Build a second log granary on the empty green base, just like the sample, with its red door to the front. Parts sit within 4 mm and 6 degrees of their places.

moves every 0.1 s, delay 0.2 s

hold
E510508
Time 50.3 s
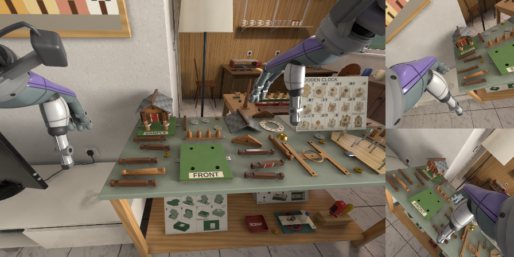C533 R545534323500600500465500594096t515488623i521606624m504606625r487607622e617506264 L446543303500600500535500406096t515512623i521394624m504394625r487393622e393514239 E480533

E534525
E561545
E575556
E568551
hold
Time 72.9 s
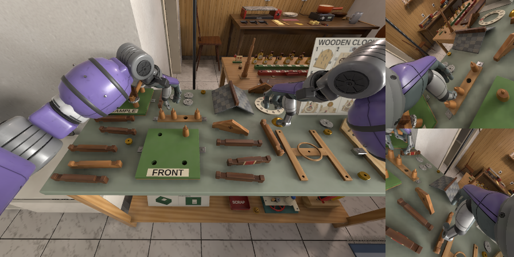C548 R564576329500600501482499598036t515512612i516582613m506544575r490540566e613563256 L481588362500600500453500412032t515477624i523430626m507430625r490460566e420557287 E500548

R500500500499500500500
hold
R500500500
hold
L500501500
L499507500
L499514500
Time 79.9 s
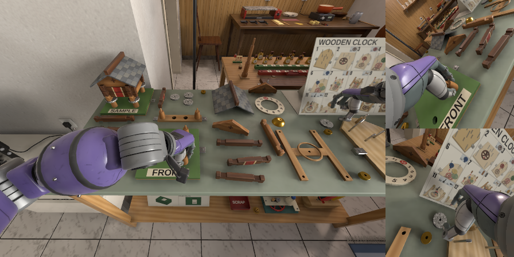C548 R642596356500600500522500598036t515512612i516582613m506544575r490540566e610556265 L495599307499600503453502412016t515470624i523439626m506439625r490457556e411571272 E500548

hold
L500501500t501492498i499505498m500503499
Lt501500500i500501500m500501500
Lt500501500i500499500m500499500
Lt500501500i500498500m500498500
Lt500502500i500498500m500497500
Lt500502500i500497500m500497500
Lt500505500i500493500m500493500r500501504
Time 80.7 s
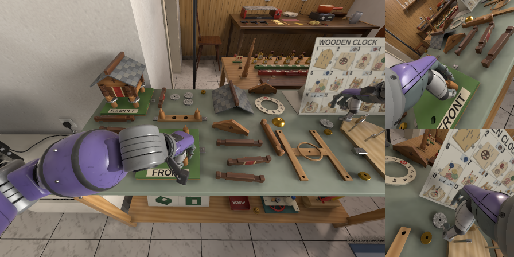C548 R642596356500600500522500598036t515512612i516582613m506544575r490540566e610556265 L495601307499600503453502412021t515472624i524437626m506437625r490457556e411571272 E500548

Lt500503500i500494500m500495500r500503506
Li500497500r500503507
Lr500501505
R500504500 Lr500500504
R499510499
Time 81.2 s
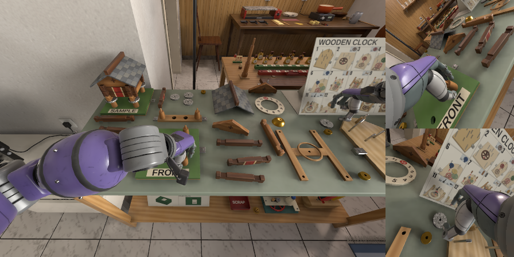C548 R642596356500600500522500598036t515512612i516582613m506544575r490540566e610556265 L495601307499600503453502412030t514476624i524431626m506431625r490460563e411571272 E500548

R499517499
R499522499500501499500 Lr500500501
R499522499
R499519499
R500516500
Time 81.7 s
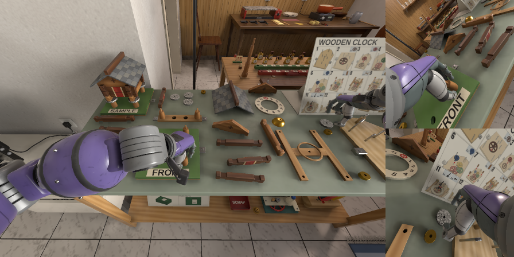C548 R642605356501600500523500597036t515512612i516582613m506544575r490540566e609560264 L495601307499600503453502412030t514476624i524431626m506431625r490460566e411571272 E500548

R500513500
R500509500t501505494i501495494
R500505500
R500503501i500496496
R500503500t501504499i500496499
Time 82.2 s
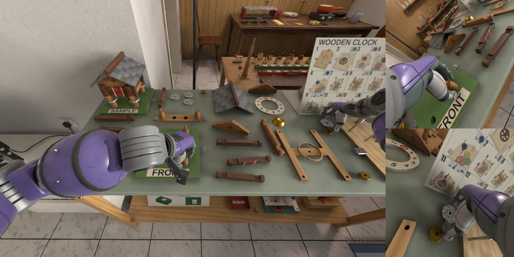C548 R642610356501600500523500597030t516516608i516578608m506544575r490540566e608562264 L495601307499600503453502412030t514476624i524431626m506431625r490460566e411571272 E500548

R500502500i500495500
Rt500501500i500499500
Rt500503499i500498499m500500499r500500499
Rt500505499i501495498m500500497r500500497
R500501500t500506499
Ri501494499m500500497r500500497
R500500500m500500497r500500497
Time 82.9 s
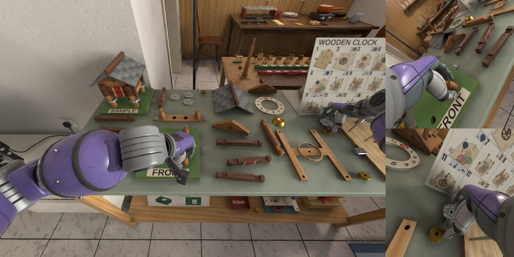C548 R642611356501600500523500597027t516518606i516576607m506544573r490540565e608562264 L495601307499600503453502412030t514476624i524431626m506431625r490460566e411571272 E500548

R500498500m500500497r500500497
R500493500m500500497r500500497
R500487500
R500479500t501506499i501494499m500500497r500501497
R500471500
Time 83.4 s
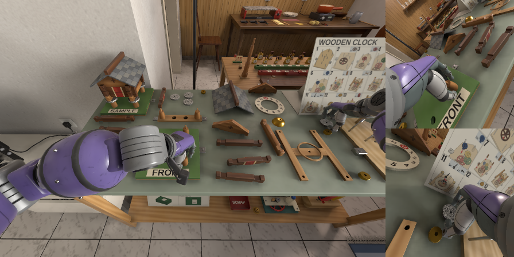C548 R642609356501600500523500597026t516518607i516575608m506544568r490540560e609561264 L495601307499600503453502412030t514476624i524431626m506431625r490460566e411571272 E500548

R500470500m500500497
R500475500m500500497r499501499
R500485500
Rm500501498r500501499
hold
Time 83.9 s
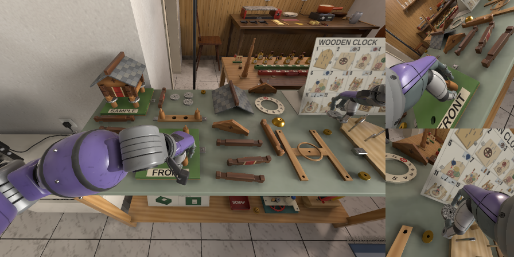C548 R642597356501600500523500597026t516518607i517575608m506544564r490542557e611558264 L495601307499600503453502412030t514476624i524431626m506431625r490460566e411571272 E500548

hold
R496494499 L500480500
R489489497500499500500 L500463500e505483516
R476489492500496500500e509502483 L501466503e505483516
R461492487500493500500e511505476 L502479508500500501500t501501500i500499499m500499500e506488512
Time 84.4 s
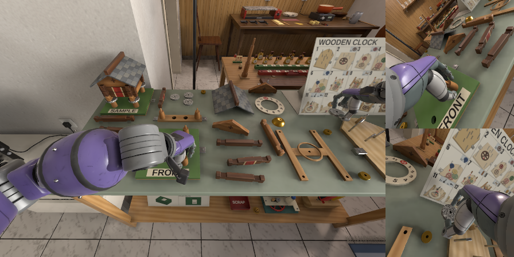C548 R641595356501600500523500597026t516518607i517575608m506545562r490543556e611557263 L495598307499600503453502412030t514476624i524431626m506431625r490460566e411570273 E500548

R451495484500492501500e510507474 L504484522e509489513
R446497483500491501500 L508484537i500499500
R446499483500491501500 L510486548499500499500
R446499483500492500500 L511488553499500499500
R445499482500492500500 L511492555
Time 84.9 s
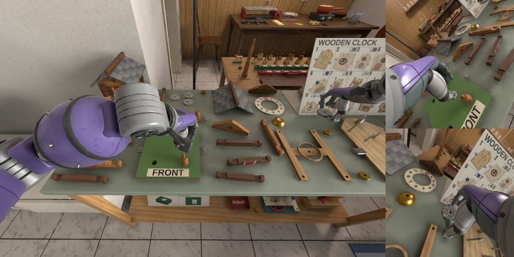C548 R621591349501600501511499599026t516518607i517575608m506545562r490543556e616560252 L496585316498600503453502412032t515477624i524430625m506430625r490460566e416563281 E500548

R446498482500491501500 L511496555500500500500
R445498482499491501500 L512501556
R446499483499492501500 L511505555500500499500e526489514
R445499483500491501500 L509510548
R445499483500491501500 L507513538
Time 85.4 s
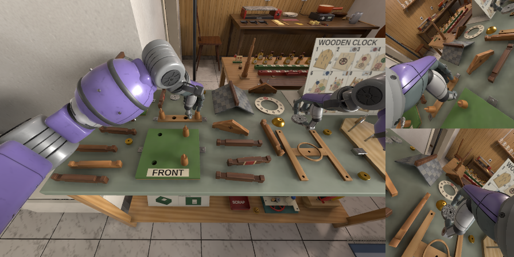C548 R589590338502600501495499600026t516518607i517575608m506545562r490543556e616564247 L503582348499600500453500412032t515477624i524430625m506430625r490460566e431556292 E500548

R446498483500492500500 L505514522
R446498483500492500500 L502512510
R446498482500491500500 L500508502
R445498482499491500500
R446498483500492500500 L500501500500500500500
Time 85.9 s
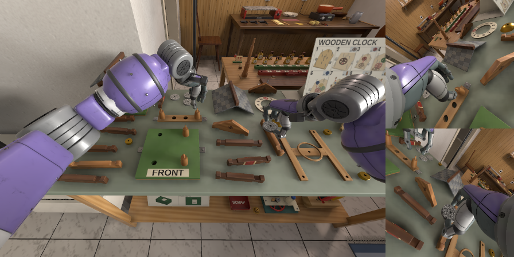C548 R560589329501600502479498598026t516518607i517575608m506545562r490543556e610570253 L505588362500600500453500412032t515477624i524430625m506430625r490460566e437556294 E500548

R445499483500492500500
R445499483500491500500
R445498483499491500500
R447498483500491500500
R445498482500491501500
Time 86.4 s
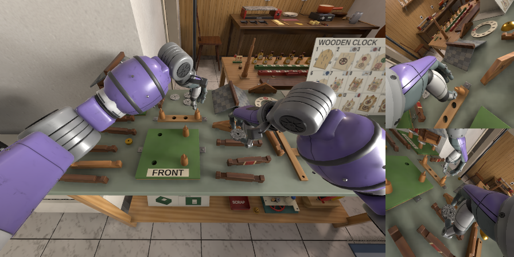C548 R534588320502600503466498594026t516518607i517575608m506545562r490543556e598577262 L505588362500600500453500412032t515477624i524430625m506430625r490460566e438556294 E500548

R445498482500492501500
R447499483500492500500
R453503485500492500500
R464507489500494500500
R478511493e487503502
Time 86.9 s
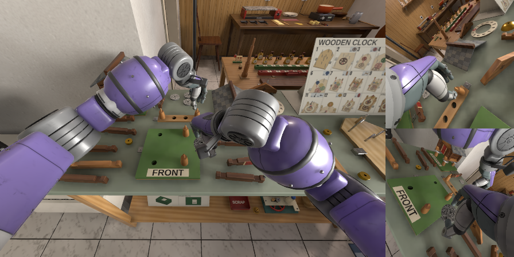C548 R503588310501600503450498587026t516518607i517575608m506545562r490543556e574582275 L505588362500600500453500412032t515477624i524430625m506430625r490460566e438556294 E500548

R491511497
R499507499
hold
hold
hold
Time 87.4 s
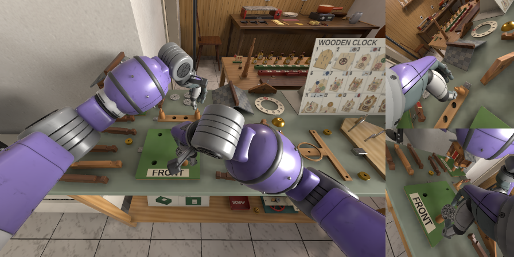C548 R495592307501600503447498585026t516518607i517575608m506545562r490543556e571584275 L505588362500600500453500412032t515477624i524430625m506430625r490460566e437556294 E500548

R500502500
R500504500
R500505499
R500506499
R500506499
R500507500
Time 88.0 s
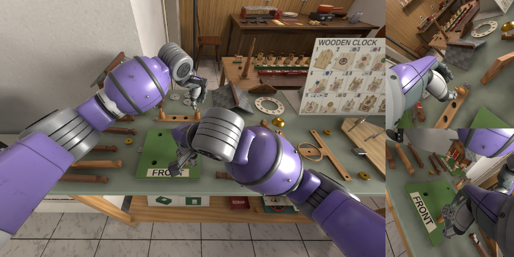C548 R495594307501600503447498585026t516518607i517575608m506545562r490543556e571585274 L505588362500600500453500412032t515477624i524430625m506430625r490460566e438556294 E500548

R500507500
R500508500
R500508500t502507498i500495498r500501500
R500508500
hold
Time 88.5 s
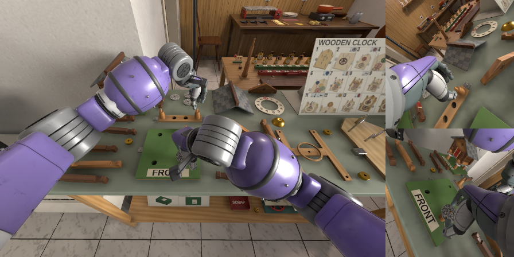C548 R495597307501600503447498585026t516518607i517575608m506545562r490543556e572586272 L505588362500600500453500412032t515477624i524430625m506430625r490460566e438556294 E500548

hold
hold
Rt500503500i500497500
R500504500t499500500i500499500
Rt499499500i500501500
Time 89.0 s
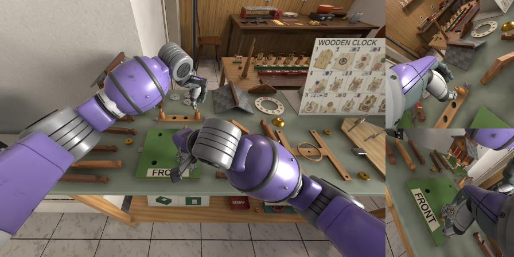C548 R495598307501600503447497585026t517519606i516575607m506545562r490543556e573586271 L505588362500600500453500412032t515477624i524430625m506430625r490460566e437556294 E500548

Rt499498500i500502500
Rt500497501i500503502
Rt500497502i499503503
Rt500495505i499505507m500499504r500498504
Rt499496504i499503505m500498507r500499505
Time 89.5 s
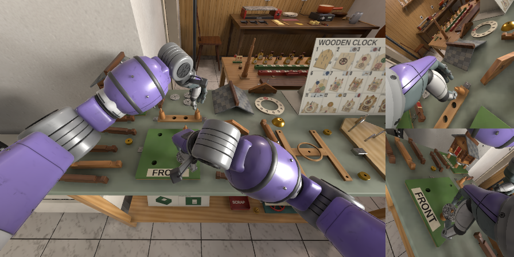C548 R495599307501600503447498585031t516516607i516578608m506545562r490543556e573586271 L505588362500600500453500412032t515477624i524430625m506430625r490460566e438556294 E500548

Rt499497503m500499509r500499505
Rr500499505
Rm500501505r500499504 L500504500
Rr500499503 L499511500
Rm500500502r500499502 L499517500
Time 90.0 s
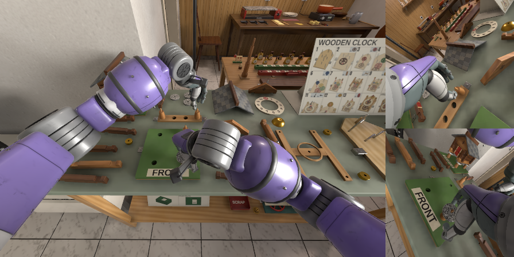C548 R495599307501600503447498585036t515511612i515582613m506543572r490541563e573586271 L505588362500600500453500412032t515477624i524430625m506430625r490460566e438556294 E500548

L499520500
L500520500
L500519500
L500515500t500496500i500505500m500505500
L500512500
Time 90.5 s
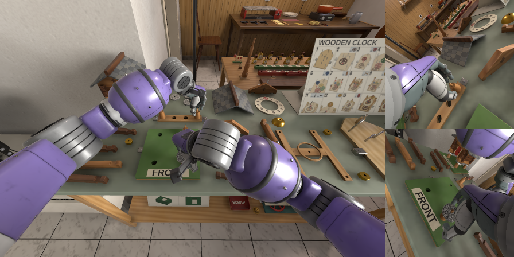C548 R495599307501600503447498585036t515511612i515582613m506544574r490540566e573586271 L505598362500600500453500412032t515477624i524430625m506430625r490460566e438561292 E500548

L500508500t500496500i500505500m500505500
L500504500t500497500i500505500m500505500
Lt500497500i500505500m500505500
Lt500497500i500506500m500505500
Lt499500500i500501500m500501500
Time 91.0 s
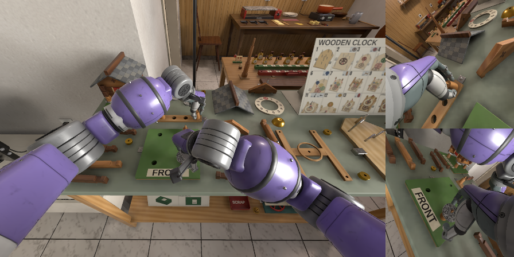C548 R495599307501600503447498585036t515511612i515582613m506544574r490540566e573586271 L505602362500600500453500412020t515472624i524437626m506438626r490460566e438563291 E500548

Lt500493498i499503498m500502498r500500499
Lt501486496i499506497m500505497r500500497
Lt502483495i499508497m500507497
Lr500500497
Li498509498m500508497r500500497
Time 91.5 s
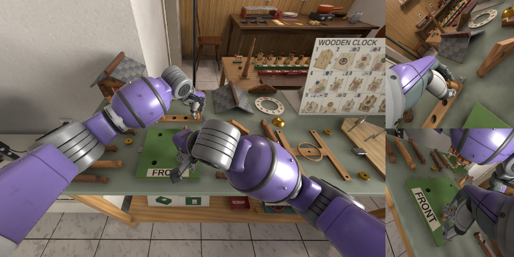C548 R495599307501600503447498585036t515511612i515582613m506544574r490540566e573586271 L505602362500600500453500412017t515470624i524439625m506439625r490460564e438563291 E500548

L500499500r500500497
L500496500r500500497
L500492500r500499497
L500487500
L500480500
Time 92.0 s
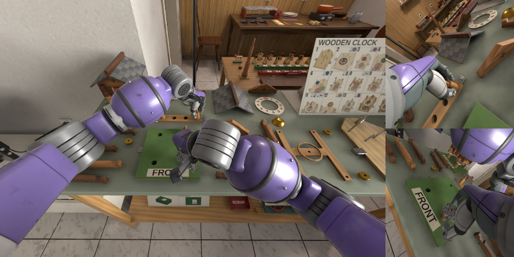C548 R495599307501600503447498585036t515511612i515582613m506544574r490540566e573586271 L505601362500600500453500412016t515470624i524439626m506439625r490460559e438563291 E500548

L500471501r500499498e498484507
L500470500
L500475500
L500484500i499509497r500499499
hold
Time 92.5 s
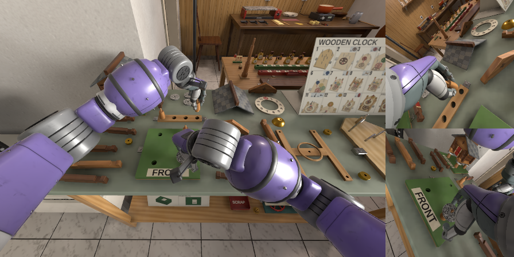C548 R495599307501600503447498585036t515511612i515582613m506544574r490540566e573586271 L505587362500600500453500412016t515470624i524439626m506439625r490458556e437556294 E500548

hold
hold
R500490500 L493499495
R500480500 L483499488
R502478501 L471498480
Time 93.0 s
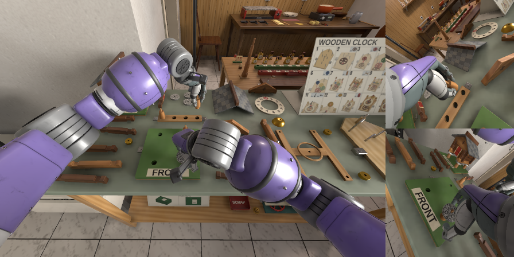C548 R495599307501600503447498585036t515511612i515582613m506544574r490540566e573586271 L505586362500600500453500412016t515470624i524439626m506439625r490457556e437555294 E500548

R508483502 L463497475
R521485506 L457497471
R535484511 L456497470
R546486514 L456497470499500500500e454497472
R550489515499500500500 L458498471
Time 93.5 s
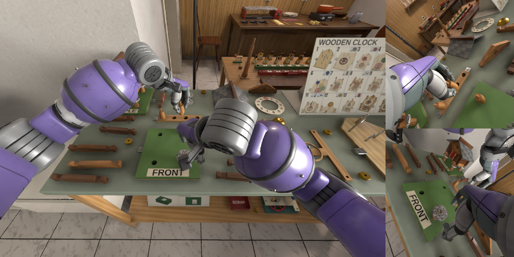C548 R503588310501600503447498585036t515511612i515582613m506544574r490540566e577582274 L485584348500600501453501412016t515470624i524439626m506439625r490457556e416558284 E500548

R553490515 L465504476
R552490515 L475511483
R553490516 L487520491
R553490516499500500500 L495525497
R552490516 L500522499
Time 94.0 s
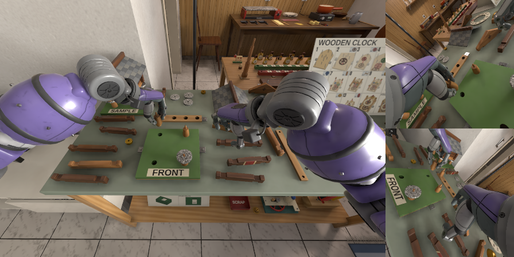C548 R531582318501600502447499585036t515511612i515582613m506544574r490540566e599574265 L470588337500600501453501412016t515470624i524439626m506439625r490457556e400558271 E500548

R552490516 L500516500
R552490516 L500508500t503485496
R549491515499500500500
R540492512 L500500500
R527495508
